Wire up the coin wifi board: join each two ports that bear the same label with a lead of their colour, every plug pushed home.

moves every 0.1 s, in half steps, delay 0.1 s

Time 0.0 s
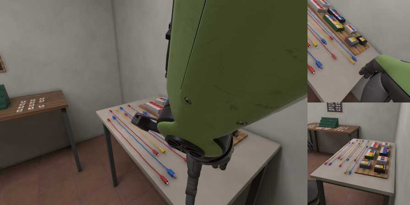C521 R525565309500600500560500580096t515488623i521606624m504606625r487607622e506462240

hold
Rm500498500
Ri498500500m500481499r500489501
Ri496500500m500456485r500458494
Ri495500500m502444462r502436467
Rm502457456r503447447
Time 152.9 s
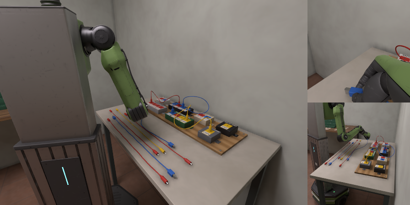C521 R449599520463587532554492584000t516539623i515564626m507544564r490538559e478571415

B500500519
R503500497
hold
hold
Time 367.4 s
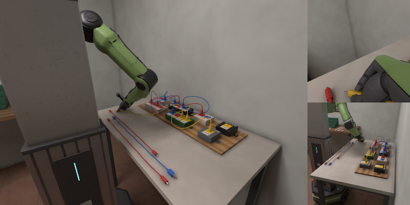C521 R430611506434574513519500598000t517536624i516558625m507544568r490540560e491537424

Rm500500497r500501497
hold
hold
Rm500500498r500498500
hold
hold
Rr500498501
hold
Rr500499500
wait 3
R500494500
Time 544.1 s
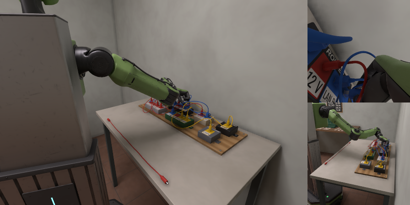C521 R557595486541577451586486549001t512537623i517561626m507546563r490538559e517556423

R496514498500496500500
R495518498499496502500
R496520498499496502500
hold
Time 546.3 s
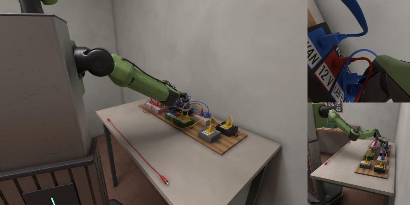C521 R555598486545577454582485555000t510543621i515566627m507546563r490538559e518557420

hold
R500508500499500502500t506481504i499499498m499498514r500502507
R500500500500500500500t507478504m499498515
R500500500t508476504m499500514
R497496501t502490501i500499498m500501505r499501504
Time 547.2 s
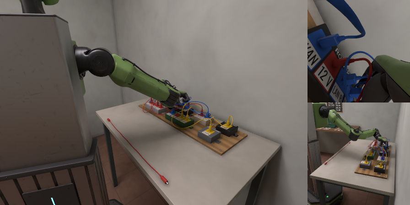C521 R554597486545577454582485555017t516523625i515568625m506544577r490540567e518556420

R469428519510496493500m500500498
R449404525518488489500
R419410523524480491500
R396434516527474499500i500501501
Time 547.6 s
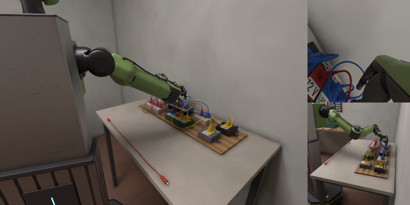C521 R546580491551578465577475558012t515527625i515565625m506543574r490540566e521551422

R380464512525472507500
R375490505524470515500
R371510499521468521500
R372522492522468525500
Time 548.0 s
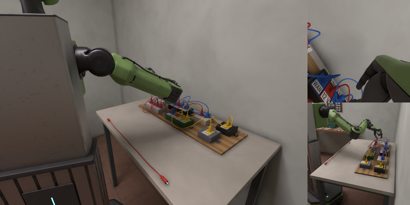C521 R521574494551586491565468569013t515527625i515567626m506543574r490540566e519555419

R373532489522468530500
R374538487520470533500
R378544484518470537500
R379550480519470541500
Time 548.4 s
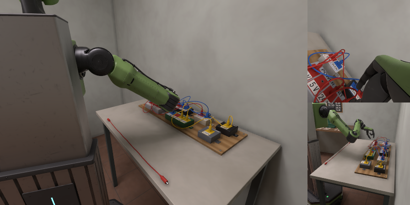C521 R498579492534593512556469577013t515527625i515566626m506543574r490540566e516562415

R382556475518470543500
R386558470514470546500
R388560460513470548500
R393558451511470549500
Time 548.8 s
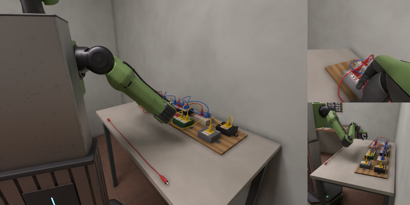C521 R472590488501596528547475585013t515527625i515566626m506543574r490540566e510571402

R398554440510470551500
R402548431512472551500
R410538422513474550500
R422528416513476548500
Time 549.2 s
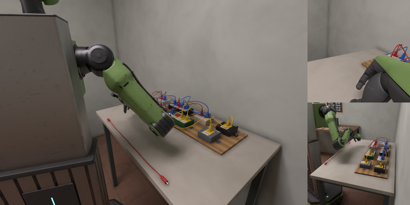C521 R447601475458585531534483592013t515527625i515566626m506543574r490540566e504575376

R439520417515482544500
R455514420514488542500
R470516421517492536500
R484520420517498530500
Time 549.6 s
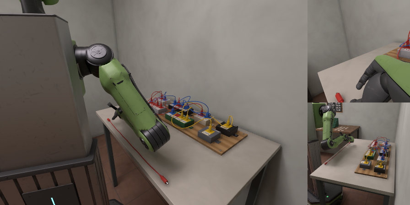C521 R433603458431564533529482594013t515527625i515566626m506543574r490540566e497570354

R497536415516502523500
R508544414514506517500
R510532443508504510500
R507510479
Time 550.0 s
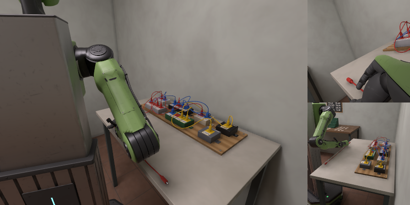C521 R433610441423549541534476591013t515527625i515566626m506543574r490540566e488564338

hold
R501500503500500500500
hold
Rr501500500
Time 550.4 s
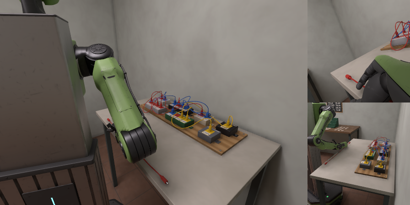C521 R433611440423548542534476591013t515527625i515566626m506543574r490540566e488563338

hold
hold
R500494500
R500480500e500480500
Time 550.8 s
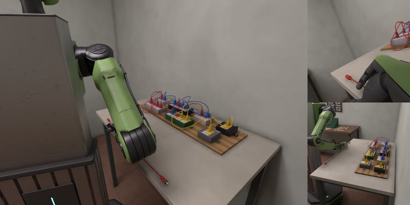C521 R433611440423548542534476591013t515527625i515566626m506543574r490540566e488564338

R500464500e500464500
R500452500e502454501
R500444500e503450499
R500444500e503452499
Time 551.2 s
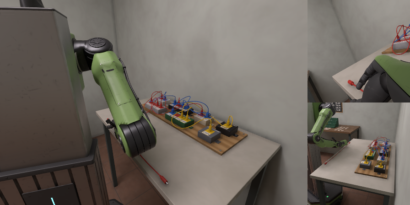C521 R433602440423548542534476591013t515527625i515566626m506543574r491540566e488554338

R502450501e502454501
R502460501e499456502
R502472501e496464500
Re496482500
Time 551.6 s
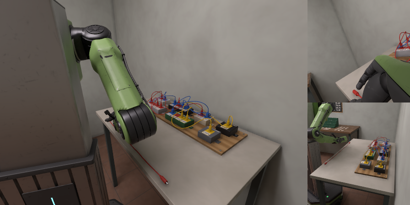C521 R433593440423548541534476591013t515527625i515566626m506543574r491540566e488547338

R500498500
hold
hold
hold
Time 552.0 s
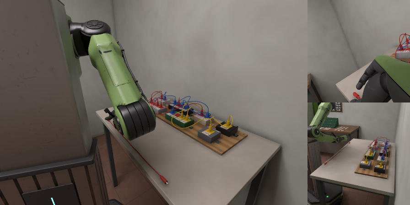C521 R433591440423548542534476591013t515527625i515566626m506543574r491540566e488545338

B502500503
B506500512
B511500524
B517501537
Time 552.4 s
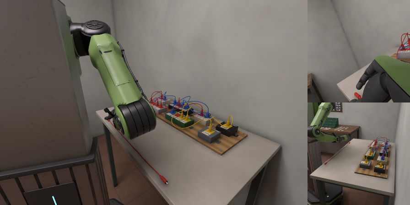C521 R432591442422548540532476591013t515527625i515566626m506543574r491540566e488545340

B523501548
B528501557
B532502564
R499498502 B535502572
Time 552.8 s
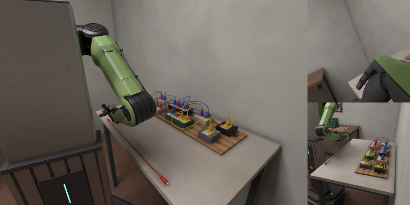C521 R418591453417548529519476595013t515527625i515566626m506543574r491540566e488545358

B537503577
B539503580
B540503581
B540503580
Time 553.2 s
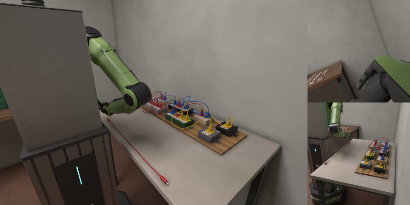C521 R393591467413548509497476597013t515527625i515566626m506543574r491540566e483545389

B538503578
B536503574
B533503568
B530502559
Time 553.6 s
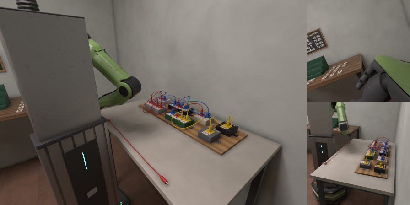C521 R365591475413548489475476594013t515527625i515566626m506543574r491540566e470545420

B526502549
B521502540
B515501530
R503500497 B509501517
